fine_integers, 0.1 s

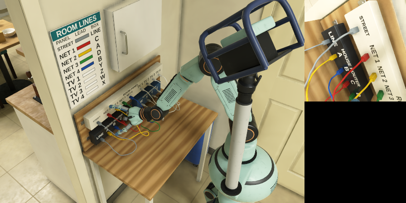R 533 243 268, 84 23 -50, 47 -77 43, 142, tips 0 -81 147, 71 41 147, -70 41 147. Base. Camera -186 913 1200, 46 -61 -64, -80 -60 -1
53312,24294,26766,24171,9974,15005,14210,0,-8150,14702,7055,4083,14660,-7048,4079,14652,0,0,0

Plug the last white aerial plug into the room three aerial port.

53172,24313,26866,24171,9973,15005,14210,0,-8236,14604,7061,4091,14665,-7052,4091,14657,0,1,0
